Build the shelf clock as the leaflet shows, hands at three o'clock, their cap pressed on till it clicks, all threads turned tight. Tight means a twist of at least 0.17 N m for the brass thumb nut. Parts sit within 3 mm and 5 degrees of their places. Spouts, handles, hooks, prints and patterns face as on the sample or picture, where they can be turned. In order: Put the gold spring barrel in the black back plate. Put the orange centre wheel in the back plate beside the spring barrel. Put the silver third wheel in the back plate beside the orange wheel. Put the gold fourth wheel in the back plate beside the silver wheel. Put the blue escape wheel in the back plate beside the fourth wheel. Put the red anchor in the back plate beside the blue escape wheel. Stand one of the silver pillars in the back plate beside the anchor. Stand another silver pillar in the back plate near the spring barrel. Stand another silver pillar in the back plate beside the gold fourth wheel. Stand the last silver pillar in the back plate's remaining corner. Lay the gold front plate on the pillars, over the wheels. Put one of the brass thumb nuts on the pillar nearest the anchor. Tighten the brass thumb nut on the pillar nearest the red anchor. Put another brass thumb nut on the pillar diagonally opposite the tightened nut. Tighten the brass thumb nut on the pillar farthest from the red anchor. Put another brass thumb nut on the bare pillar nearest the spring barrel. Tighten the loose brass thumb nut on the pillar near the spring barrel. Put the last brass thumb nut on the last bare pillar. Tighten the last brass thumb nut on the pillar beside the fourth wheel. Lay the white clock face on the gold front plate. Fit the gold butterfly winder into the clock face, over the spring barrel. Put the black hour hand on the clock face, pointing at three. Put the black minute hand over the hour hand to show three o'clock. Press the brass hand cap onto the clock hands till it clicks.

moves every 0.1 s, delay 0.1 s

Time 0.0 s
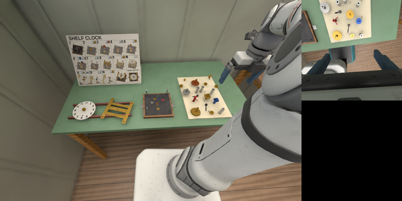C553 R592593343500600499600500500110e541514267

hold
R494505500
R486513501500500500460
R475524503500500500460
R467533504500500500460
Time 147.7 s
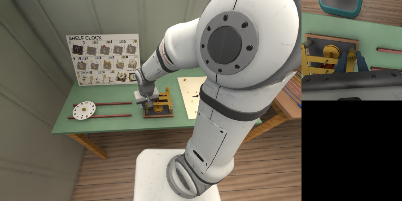C553 R497639341501600500404501472023e529516282

hold
R500500500500513500500
R500500500500535500500
R500500500500551500500
R500500500500556501500
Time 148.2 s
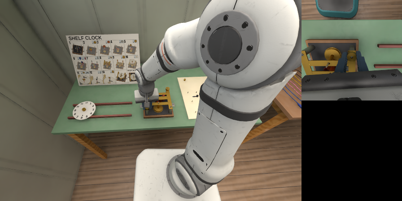C553 R497639341501600500400501495022e529516282

R500500500500557501500
R500500500500557501500
R501500500500557500500
R501500500500557500500
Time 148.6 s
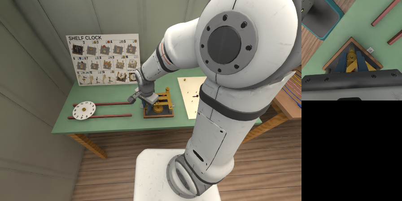C553 R497639341500600500429500570022e529516282

R501500500500557500500
R501500500500557500500
R501500500500557500500
R501500499500557500500
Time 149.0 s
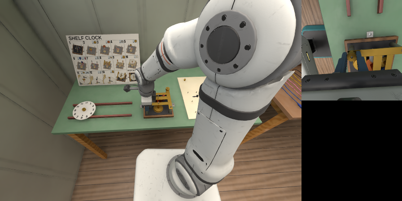C553 R497639341501600500504500600022e529516282

R501500499500557500500
R501500499500557501500
R501500499500557501500
R501500499500557500500
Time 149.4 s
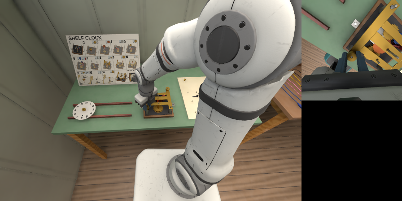C553 R497640341501600500577499564022e529516282

R500500499500557500500
R500500499500557500500
R500500499500557501500
R500500499500557501500
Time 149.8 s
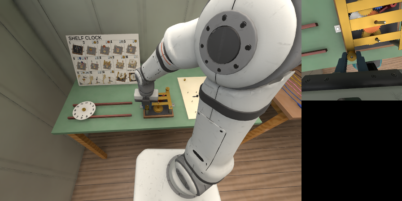C553 R497640341501600500599499486022e529516282

R500500499500557501500
R500500499500557501500
R500500499500557501500
R500500499500557501500
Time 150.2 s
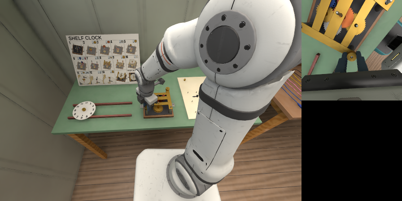C553 R497640341501600500556499417022e529516282

R500500499500557501500
R500500499500557501500
R500500499500557500500
R500500500500557500500
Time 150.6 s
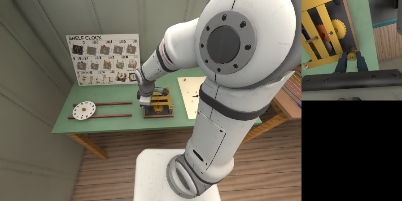C553 R497640341500600500476500403022e529516282

R500500500500545500500
R500499500500523500500
hold
hold
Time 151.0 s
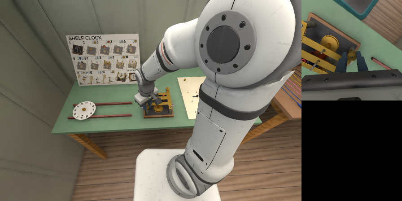C553 R497640341501600500424500435022e529516282

hold
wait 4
R500499500500500500510
R500499500500500500508
hold
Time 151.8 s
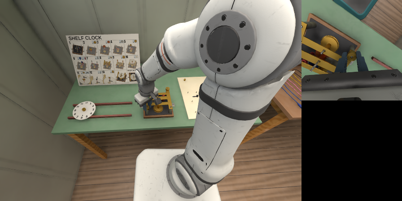C553 R497640341501600500424500435022e529516283

hold
R500500500500487500500
R500500500500465500500
R500500500500449500500
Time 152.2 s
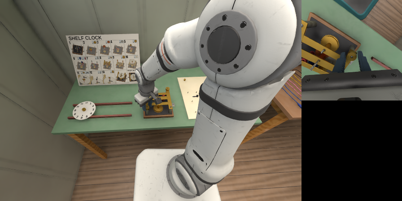C553 R497639341501600500428500430030e529516282

R500500500500444500500
R500500500500443500500
R500499500500443499500
R500499499500443499500
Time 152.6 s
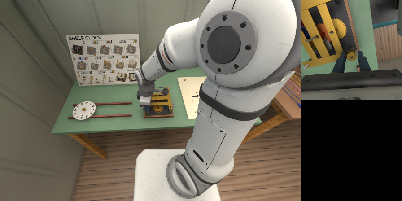C553 R497639341500600500499500400030e529516282

R500500500500443500500
R500500500500443500500
R500500500500443500500
R500500500500443499500
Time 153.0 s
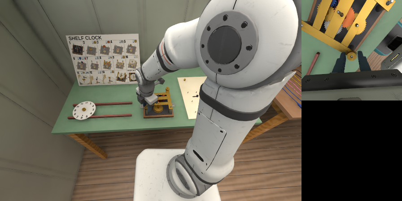C553 R497639341501600500573500432030e529516282

R500500500500443499500
R500500500500443499500
R500500500500443500500
R500500500500443500500
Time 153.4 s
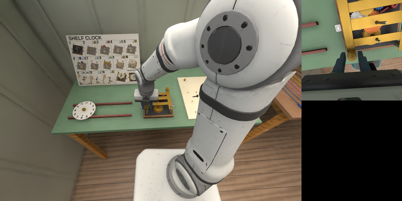C553 R497639341501600500600499509030e529516282

R500500500500443499500
R500500500500443499500
R500500500500443499500
R501499500500443499500
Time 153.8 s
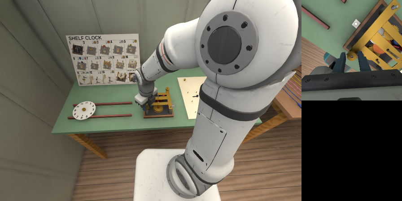C553 R497639341501600500560499580030e529516282

R500499499500443500500
R500500500500443500500
R500500500500443499500
R500500500500443499500
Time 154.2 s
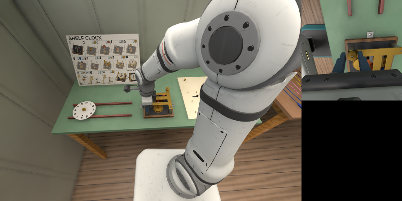C553 R497639341500600500481500598030e529516282

R500500500500443500500
R500500500500443500500
R500500500500443499500
R500500500500443499500
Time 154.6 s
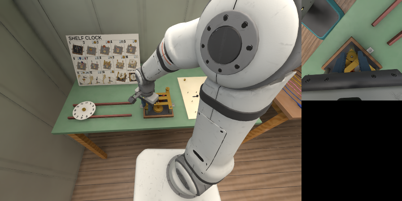C553 R497639341500600500414500552030e529516282

R500500500500443500500
R500499500500456500500
R500499500500478500500
R500500500
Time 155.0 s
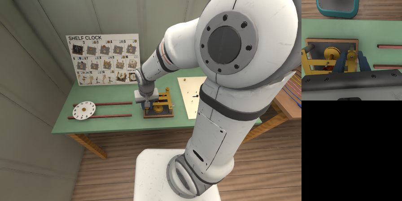C553 R497639341501600500403501478030e529516282

hold
R500500500500500500492
hold
hold
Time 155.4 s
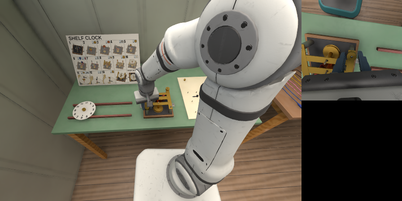C553 R497639341500600500404500472030e529516282

R500500500500500500492
hold
hold
R500500500500513500500
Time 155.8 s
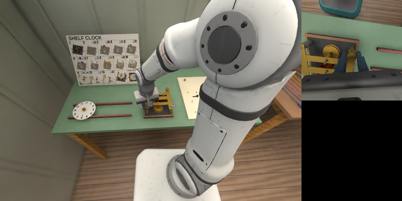C553 R497639341501600500404501472023e529516282

R500500500500535500500
R500500500500551500500
R500500500500556501500
R500500500500557501500
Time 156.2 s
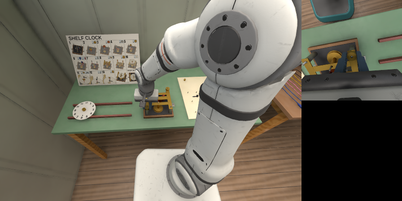C553 R497639341501600500401501515023e529516282

R500500500500557501500
R500500500500557501500
R500500500500557501500
R500500500501557500500
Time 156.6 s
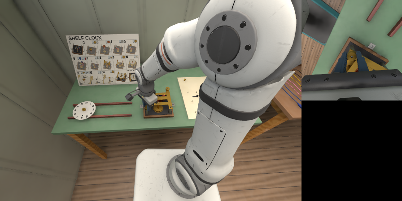C553 R497639341501600500445501583023e529516282

R500500500501557500500
R500500500501557501500
R500499499501557501500
R500499499500557501500
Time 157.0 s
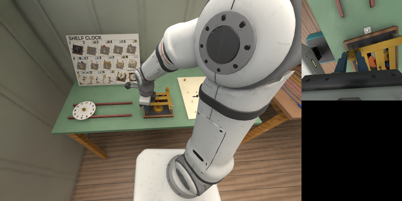C553 R497639341501600500525500597023e529516282

R500499499500557500500
R500499499500557500500
R500499499500557501500
R500499499500557501500
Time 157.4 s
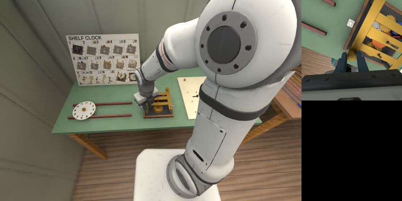C553 R497639341501600500589499547023e529516282

R500499499500557501500
R500499499500557501500
R500499499500557501500
R500499499500557501500
